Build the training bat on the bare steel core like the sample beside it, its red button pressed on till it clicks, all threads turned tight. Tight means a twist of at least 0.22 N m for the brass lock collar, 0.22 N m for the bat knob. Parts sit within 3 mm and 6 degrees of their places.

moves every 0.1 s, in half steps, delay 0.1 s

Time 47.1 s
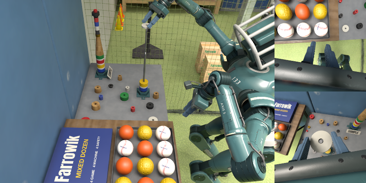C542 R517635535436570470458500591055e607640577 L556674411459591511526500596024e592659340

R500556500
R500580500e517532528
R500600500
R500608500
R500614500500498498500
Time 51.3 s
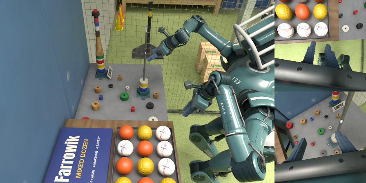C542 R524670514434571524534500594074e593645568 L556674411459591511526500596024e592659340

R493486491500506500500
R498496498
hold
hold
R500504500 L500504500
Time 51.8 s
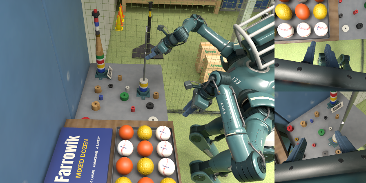C542 R523666512435571528540500592074e590643563 L556674411459591511526500596024e592659340

R500518500e502516500 L500518500e500518500
R500536500e502534500 L500536500e500536500
R498548500e500548500 L500546500e500548500
R498546500e500548500 L500548500e500548500
R500542500e500546500 L500542500e498546502
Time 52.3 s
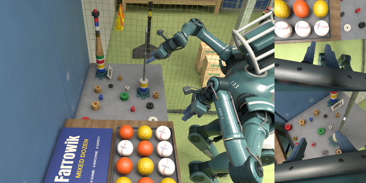C542 R522674512435571528539500592074e591649563 L556682411459591511526500596024e593665340

R500530500e500532500 L500530500e498532502
hold
L500502500
hold
hold
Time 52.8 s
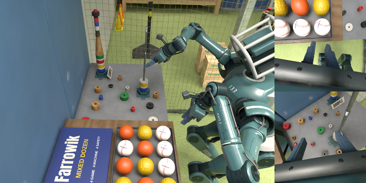C542 R522679512435571528539500592074e591655563 L556687411459591511526500596024e592672340

hold
B500500502
B502501510
B504502523
B507504539
B509505552
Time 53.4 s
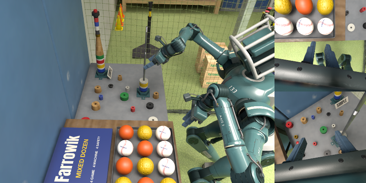C542 R519679506434571525535500594074e587655561 L557687407459591509522500598024e595672338

B511506563
B512506570
B513507574
B513507576
B512507573
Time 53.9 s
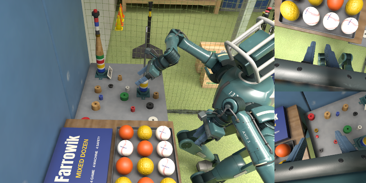C542 R507679474430571510515500599074e560655541 L565687386458591500501500600024e619672326

B511506567
B510505558
B508504546
B506503533
B503502518
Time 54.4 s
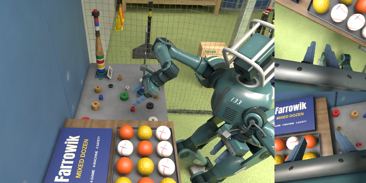C542 R502679436430571493490500600074e538655515 L580687364459591490477500597024e645672319

hold
hold
hold
hold
hold
R490494503
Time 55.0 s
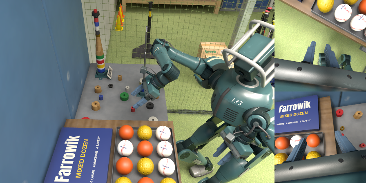C542 R502679433430571492489500599074e536655511 L581687363459591489475500597024e648672319

R475488510
R448490521500504500500
R425498531500506500500
R408508541500506500500
R403512549500508500500
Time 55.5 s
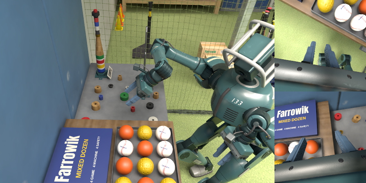C542 R495677436430571493490500600074e536656513 L581687363459591489475500597024e648672319

R401516553500510500500
R402520555500510502500
R406524557500512502500
R406526561500512502500
R410530562500512500500
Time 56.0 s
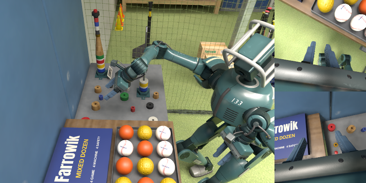C542 R467682451429571500500500600074e534662518 L581687363459591489475500597024e648672319

R412534564500514500500
R416540564500514500500
R420546563500514502500
R426554561500512502500
R432566558500510502500
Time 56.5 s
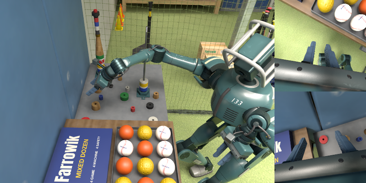C542 R444692467430571508512500599074e533668516 L581687363459591489475500597024e648672319

R445578549500508502500
R458592538
R478602520500494500500e499538512
R494610503500486500500
R507610485500478500500
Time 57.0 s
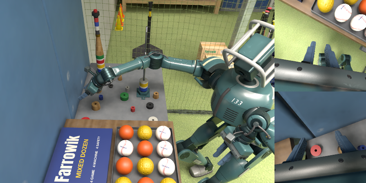C542 R431713479430571511516500599074e531678516 L581687363459591489475500597024e648672319

R513606471500472500500
R513594469500470500500
R509578473500470500500
R502550482500476500500
R499528492498482500500
